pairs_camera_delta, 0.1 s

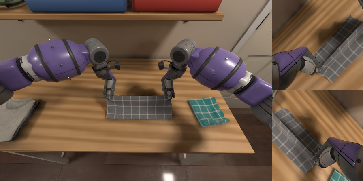R 152 30 531, 12 95 27, -16 -25 95, 0, tips 15 40 124, 23 51 126, 3 46 125, -12 46 121. L -127 29 532, -12 95 28, -17 25 -95, 0, tips 15 -46 124, 23 -54 127, 2 -47 125, -13 -47 122. Base. Head 0 52. Camera 1317, 0 -62 -78

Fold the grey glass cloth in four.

R: position x=+0 y=-4 z=+13 rotation rx=-1.5 ry=+0.0 rz=+0.0 thumb thumb_x=+4 thumb_y=+29 thumb_z=-14 index index_x=-4 index_y=-20 index_z=-10 middle middle_x=+2 middle_y=-8 middle_z=-4 ring ring_x=+0 ring_y=+0 ring_z=+0 | L: position x=+0 y=-4 z=+13 rotation rx=-1.5 ry=-0.1 rz=+0.7 thumb thumb_x=+4 thumb_y=-28 thumb_z=-14 index index_x=-4 index_y=+21 index_z=-9 middle middle_x=+2 middle_y=+8 middle_z=-5 ring ring_x=+0 ring_y=-1 ring_z=+0 | base forward=+0 left=+0 turn_left=+0.0
